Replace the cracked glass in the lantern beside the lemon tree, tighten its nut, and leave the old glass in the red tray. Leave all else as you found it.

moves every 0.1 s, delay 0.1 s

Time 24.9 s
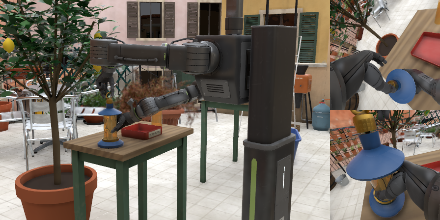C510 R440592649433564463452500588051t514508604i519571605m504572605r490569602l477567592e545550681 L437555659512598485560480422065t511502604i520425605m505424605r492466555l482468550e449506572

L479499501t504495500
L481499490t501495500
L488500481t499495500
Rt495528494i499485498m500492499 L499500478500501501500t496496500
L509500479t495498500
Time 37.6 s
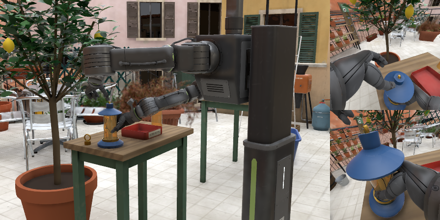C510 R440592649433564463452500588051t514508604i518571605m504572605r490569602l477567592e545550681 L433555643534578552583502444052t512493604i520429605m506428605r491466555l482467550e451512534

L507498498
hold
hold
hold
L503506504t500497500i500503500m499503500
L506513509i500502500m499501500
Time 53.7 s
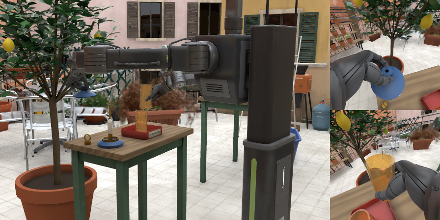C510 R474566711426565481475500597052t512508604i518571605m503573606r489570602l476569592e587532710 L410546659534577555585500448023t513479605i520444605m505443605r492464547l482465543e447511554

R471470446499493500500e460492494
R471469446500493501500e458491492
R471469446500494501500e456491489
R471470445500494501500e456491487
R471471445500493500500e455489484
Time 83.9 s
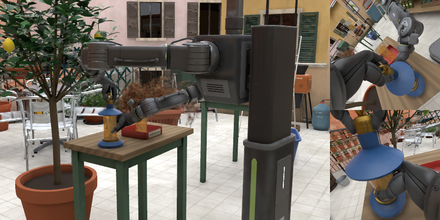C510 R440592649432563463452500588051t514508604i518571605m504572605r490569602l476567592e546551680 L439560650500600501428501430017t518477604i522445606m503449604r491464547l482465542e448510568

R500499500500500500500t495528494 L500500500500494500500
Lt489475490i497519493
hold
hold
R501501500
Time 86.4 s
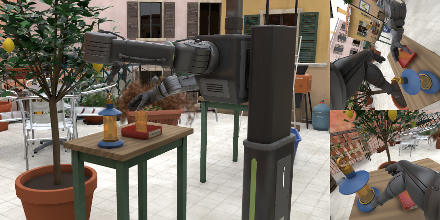C510 R465569663432563463452500588081t512489603i518589604m503589605r489590603l477587587e568539703 L451535637468589534445512417081t513510603i520413605m505411605r491466555l482467550e453502529

L511491490507501506500
L507495495504501504500
hold
hold
hold
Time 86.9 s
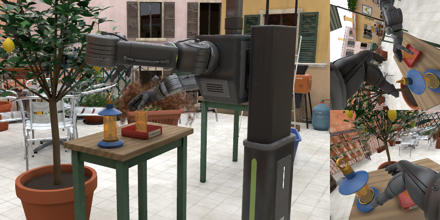C510 R465569663432563463452500588081t512489603i518589604m503589605r489590603l477588586e568539703 L454532634462582542443515419081t513510603i520413605m505411605r491466555l482467550e455503524

hold
hold
hold
hold
hold
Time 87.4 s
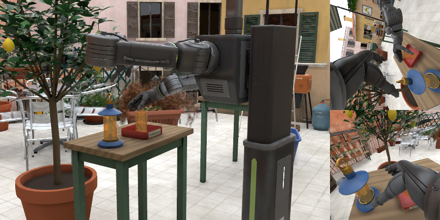C510 R465569663432563463452500588081t512489603i518589604m503589605r489590603l477588586e568539703 L454532634462582542443515419081t513510603i520413605m505411605r491466555l482467550e455503524

hold
hold
hold
hold
hold
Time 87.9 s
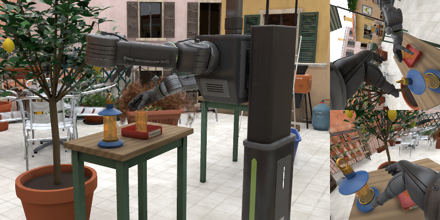C510 R465569663432563463452500588081t512489603i518589604m503589605r489590603l477588586e568539703 L454532634462583542443515419081t513510603i520413605m505411605r491466555l482467550e455503524

done
